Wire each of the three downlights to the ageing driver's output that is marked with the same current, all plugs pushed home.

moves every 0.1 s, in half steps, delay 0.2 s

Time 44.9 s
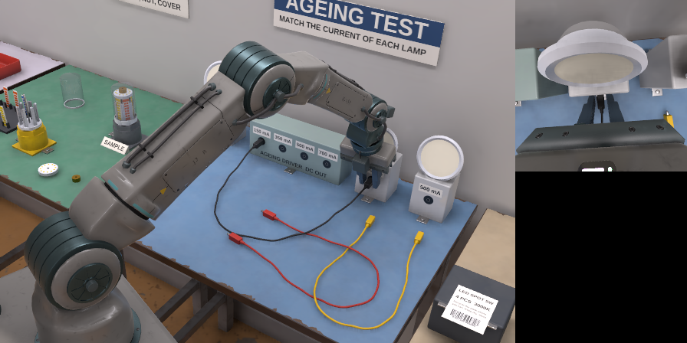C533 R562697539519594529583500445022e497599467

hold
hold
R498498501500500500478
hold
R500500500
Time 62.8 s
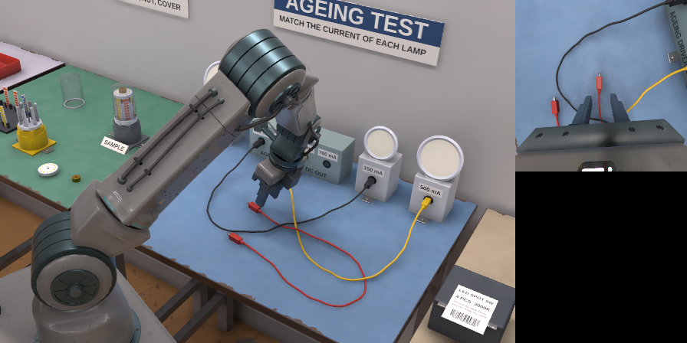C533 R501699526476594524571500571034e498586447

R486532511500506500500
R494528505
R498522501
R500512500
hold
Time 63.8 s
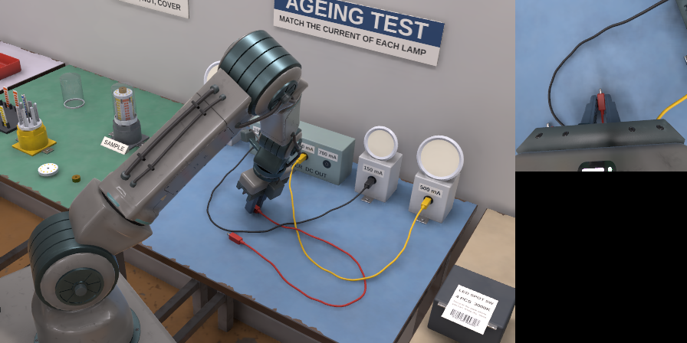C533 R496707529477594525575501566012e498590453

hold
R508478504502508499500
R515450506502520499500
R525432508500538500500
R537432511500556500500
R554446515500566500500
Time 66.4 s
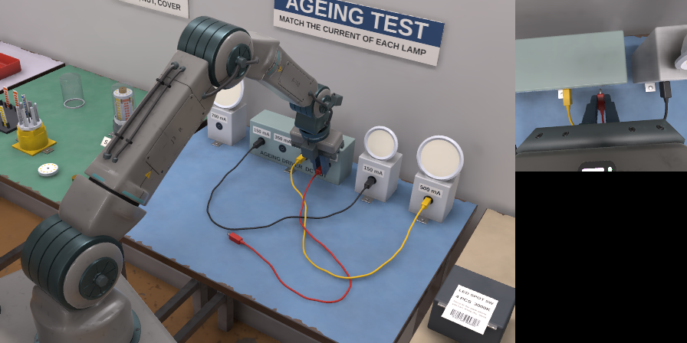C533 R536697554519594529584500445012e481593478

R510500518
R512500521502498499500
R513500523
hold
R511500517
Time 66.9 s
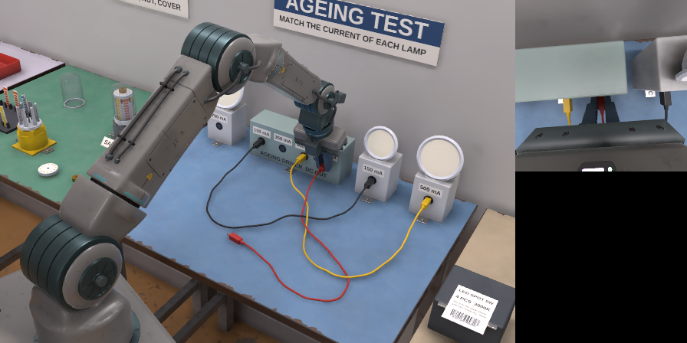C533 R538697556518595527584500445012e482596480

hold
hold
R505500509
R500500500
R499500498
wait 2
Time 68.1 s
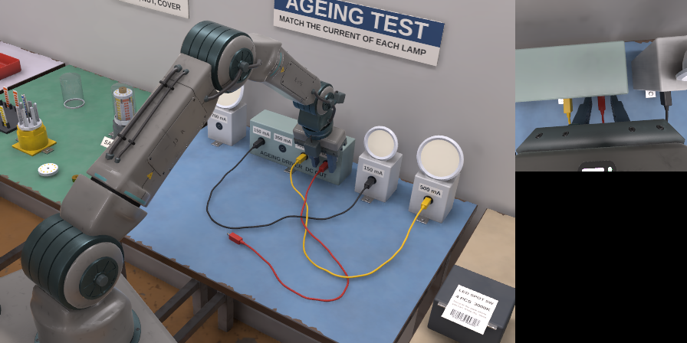C533 R538697556519594529584500445034e482595479

R490462485
R476450465500492500500
R460454439500480500500
R445472424500464500500
R434490417498446501500
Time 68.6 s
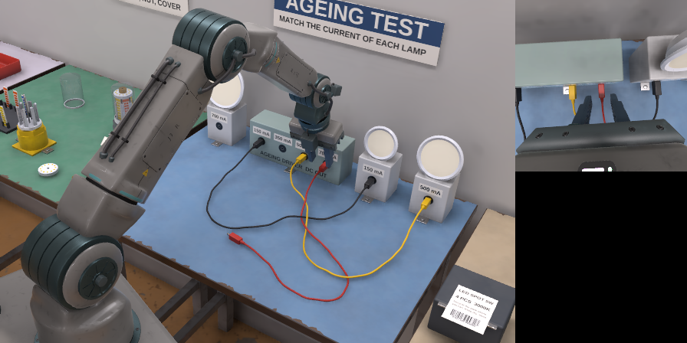C533 R532688549517594530587500451034e479585471

R427504418498434501500
R425510422498428501500
R423512426498424501500
R426514429498424501500
R425514427500426503500
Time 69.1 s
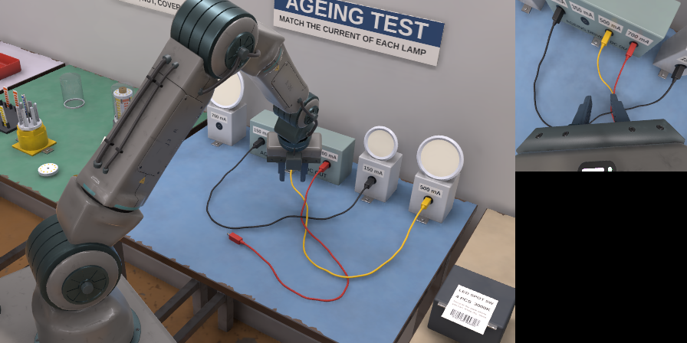C533 R513688527498594534600499509034e484575448

R423516426500428503500
R426520426498434501500
R434522433498444501500
R444522445498458501500
R457520458498474501500
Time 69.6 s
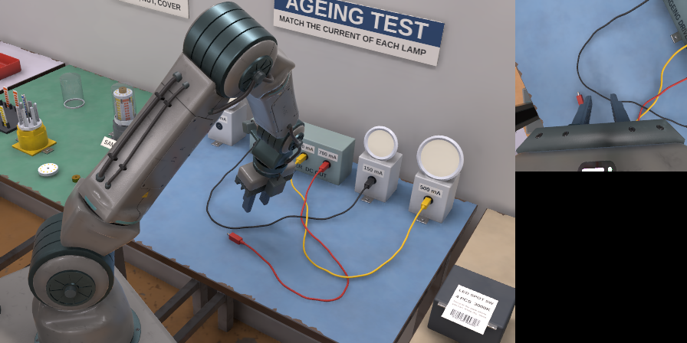C533 R493693508478594526575499566034e489574434

R471514472498488501500
hold
hold
R500500500500500500500
R500500500
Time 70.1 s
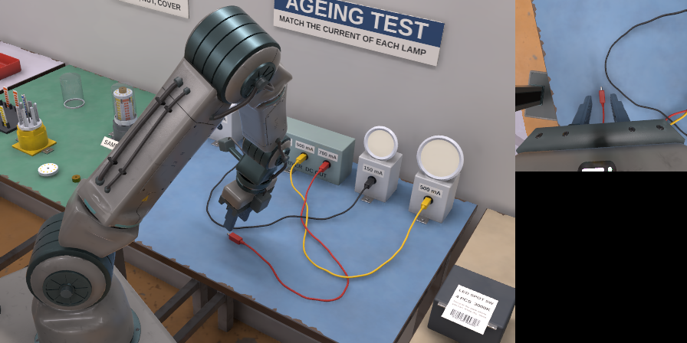C533 R487696501474594522566500575034e489574431

R500510500
R500532503
R500544503500498500500
R501544502
R500536500
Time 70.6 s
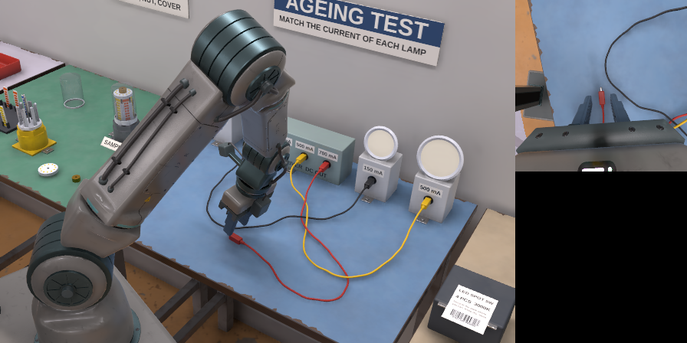C533 R487702502474594522566500575034e492577434

R500528500
R500518500
hold
R500506500500500500466
hold
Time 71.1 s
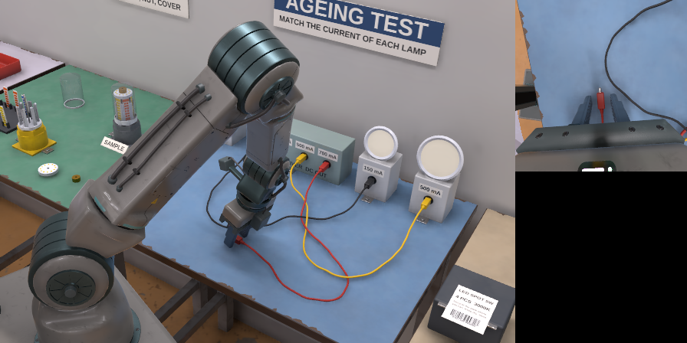C533 R487707502474594522565500576034e496581437

hold
hold
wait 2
R499478508502504499500
R496452517502510499500
R482434535500520500500
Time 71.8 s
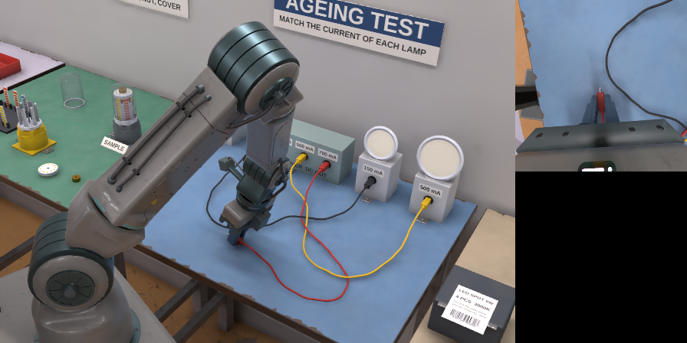C533 R487706502474594523566500575012e495580436

R473432559500530500500
R465448583500540500500
R457466598501546502500
R453482606501550502500
R453492606502554499500
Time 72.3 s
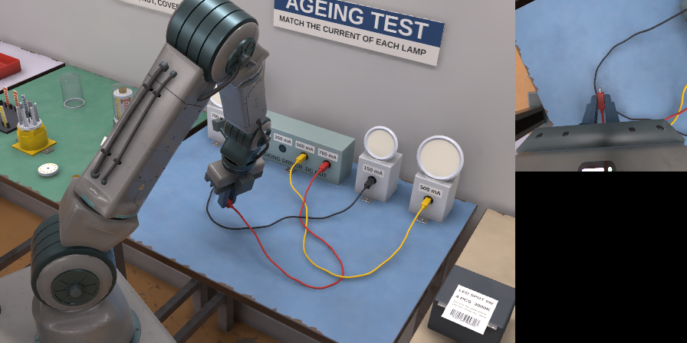C533 R479691520482594529586500551012e479571444

R454496605502556499500
R455494602502556499500e426506580
R455496599502554499500e426514574
R457498598503554500500e415520576
R459498604501554502500
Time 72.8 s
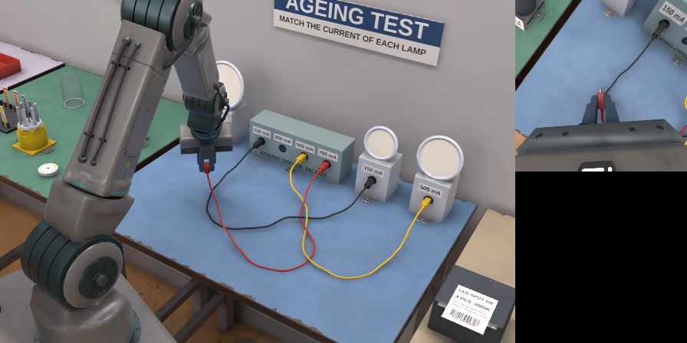C533 R467690548499594534600500503012e459571467

R464500607500554500500
R478508609502550499500
R494516609502544499500
R513522598502536499500
R526524582500528500500
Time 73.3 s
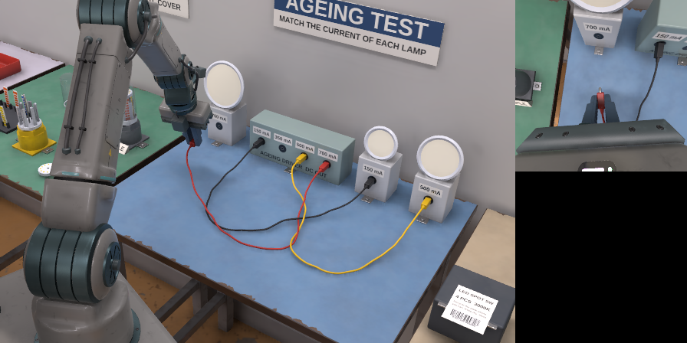C533 R460692577515594530590500457012e439585489

R530522561501516502500
R528518544
R519510523
R506504508
hold
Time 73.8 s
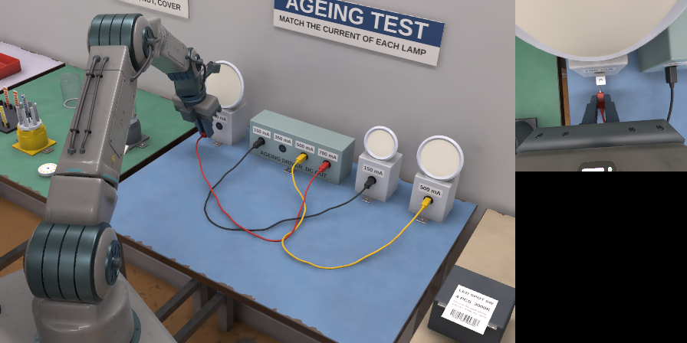C533 R467697592518594528584500445012e440599500

hold
hold
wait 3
R506500508
R513500515
R514500517
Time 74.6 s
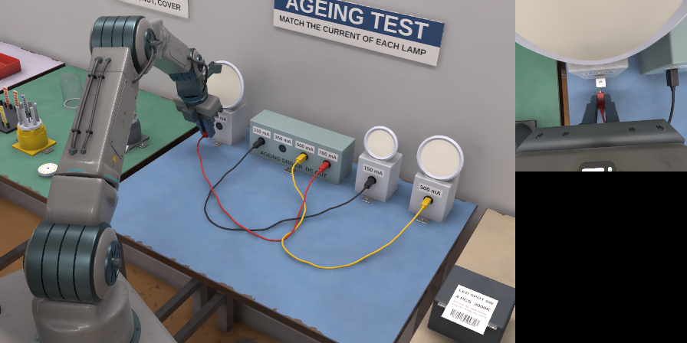C533 R467697593518594529584500445012e440600500

R510498515502500499500
R507498512
R509500514
R510500515
R510498515
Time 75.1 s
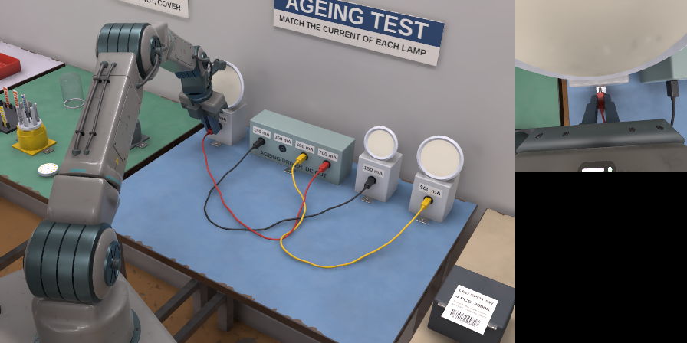C533 R470697597519594529584500445012e442604502

R512498518
R513498523
hold
hold
R509498514
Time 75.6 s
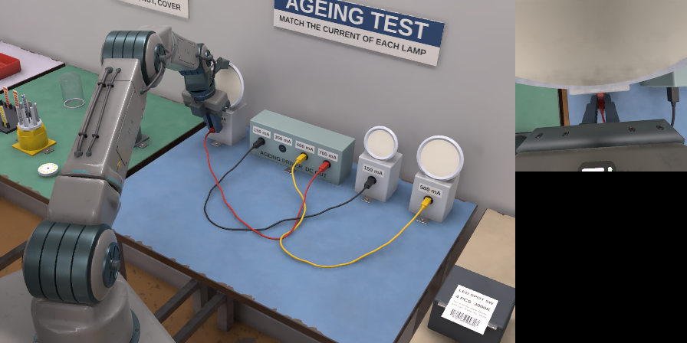C533 R471697599518595527583500445012e444608504

hold
R507498512
R502498506
R500498500
R499498498
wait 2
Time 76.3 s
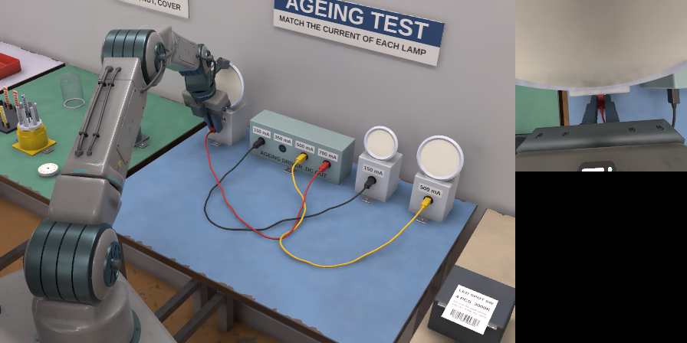C533 R471697599518594529584500445012e443606503

R500498497500500500522
hold
hold
R500500500
R496488495
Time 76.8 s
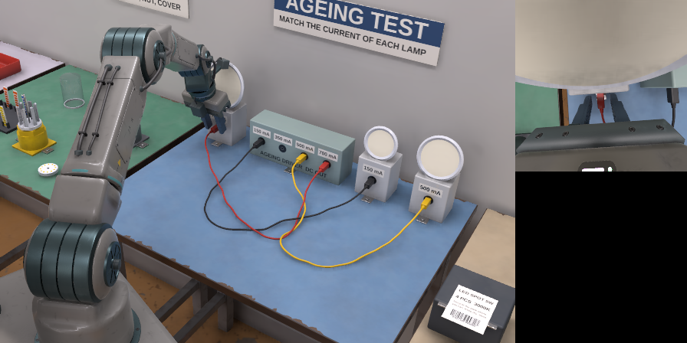C533 R471697598519594529584500445034e443605503

R491468486
R483450473
R472442456
R462442441500500500526
R456444430
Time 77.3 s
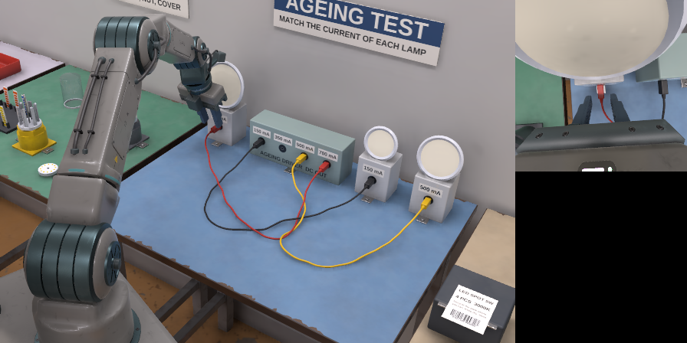C533 R467688593519594529584500445034e440595497

R456452430
R461460437
R468470449
R474478462
R484486474
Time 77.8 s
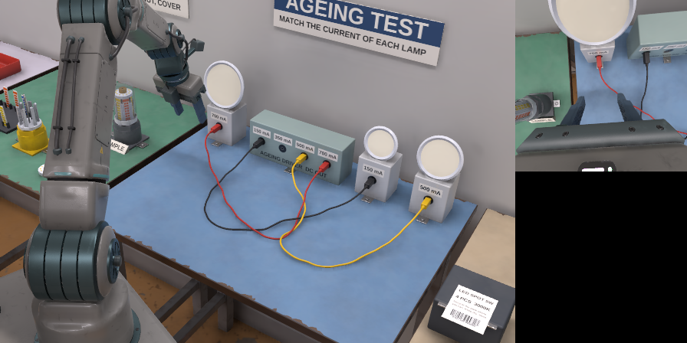C533 R456675576519594530584500445060e433578482

R493494488
hold
hold
hold
hold
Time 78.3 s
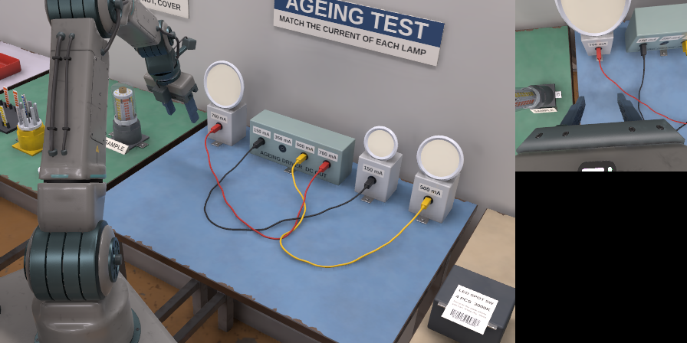C533 R454674573519594529584500445060e431575479

hold
hold
hold
hold
hold
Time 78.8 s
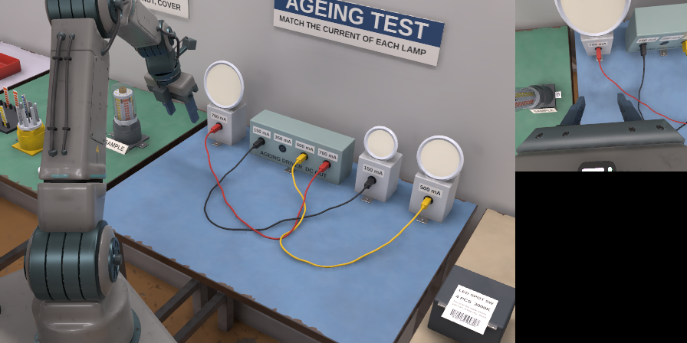C533 R454674573519594529584500445060e431575479

hold
hold
hold
hold
hold
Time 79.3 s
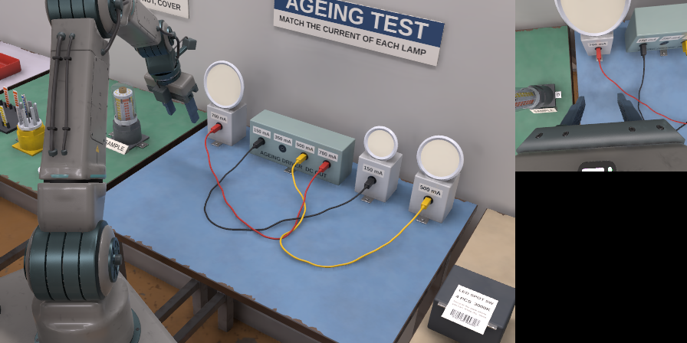C533 R454674573519594529584500445060e431575479

done
